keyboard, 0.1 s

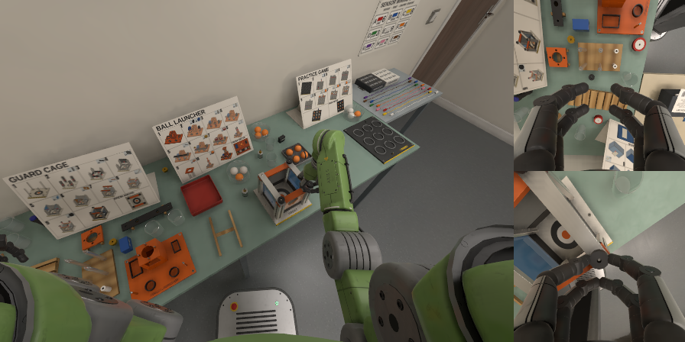R 214 680 407, 1 100 0, 100 -1 -9, 20, tips 18 -18 146, 18 18 146, -18 6 141, -18 -6 141. L -627 565 86, 0 100 0, 52 0 -86, 30, tips 18 23 146, 18 -23 147, -18 -23 147, -18 23 146. Base. Camera 849, 0 81 58, 100 0 0

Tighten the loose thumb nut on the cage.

R> a2 w1 e8 x16 thumb 0 3 0 index 0 -2 0 middle 0 -3 1 ring 0 3 1
